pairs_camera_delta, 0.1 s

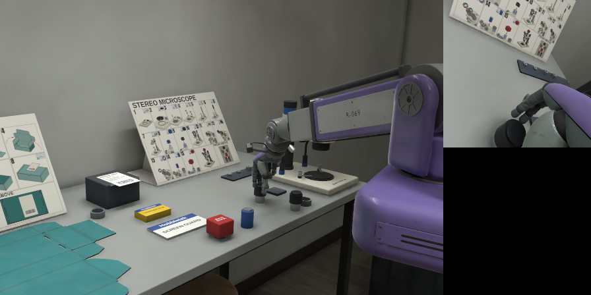R 119 120 1507, -3 97 24, -23 -24 94, 50, tips 15 15 122, 24 80 123, 6 80 123, -9 31 79, -18 32 70. Base. Camera 530, 3 -97 -24

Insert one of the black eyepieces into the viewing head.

position x=+0 y=+3 z=+1 grip=-9 thumb thumb_x=+0 thumb_y=+4 thumb_z=+0 index index_x=+0 index_y=-5 index_z=+0 middle middle_x=+0 middle_y=-5 middle_z=+0 ring ring_x=+0 ring_y=+0 ring_z=+0 little little_x=+1 little_y=+0 little_z=+0 | base forward=+0 left=+0 turn_left=+0.0
